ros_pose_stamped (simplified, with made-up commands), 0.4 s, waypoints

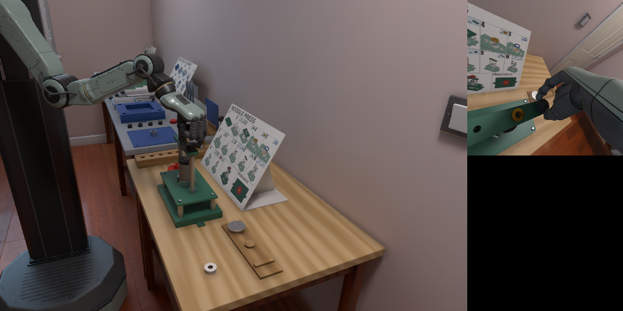R 504 525 1012, 4 -2 -100, 70 72 2, 2, tips 1 42 149, 39 71 150, 8 54 83, -14 51 74. Base. Camera 1431 277 1397, -84 36 -40, 38 93 3
pose: {position: {x: 0.5037, y: 0.5246, z: 1.0121}, orientation: {x: 0.376, y: 0.926, z: 0.000, w: 0.022}}
gripper: {position: 0.0015}
thumb: {thumb_x: 0.0009, thumb_y: 0.0419, thumb_z: 0.1486}
index: {index_x: 0.0386, index_y: 0.0708, index_z: 0.1497}
middle: {middle_x: 0.0084, middle_y: 0.0543, middle_z: 0.0834}
ring: {ring_x: -0.0142, ring_y: 0.0509, ring_z: 0.0744}
base: {forward: 0.0000, left: 0.0000, turn_left: 0.000}

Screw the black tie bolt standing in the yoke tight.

pose: {position: {x: 0.5038, y: 0.5243, z: 1.0121}, orientation: {x: 0.376, y: 0.926, z: 0.000, w: 0.022}}
gripper: {position: 0.0000}
thumb: {thumb_x: 0.0143, thumb_y: 0.0503, thumb_z: 0.1486}
index: {index_x: 0.0303, index_y: 0.0600, index_z: 0.1467}
middle: {middle_x: 0.0083, middle_y: 0.0542, middle_z: 0.0835}
ring: {ring_x: -0.0142, ring_y: 0.0509, ring_z: 0.0740}
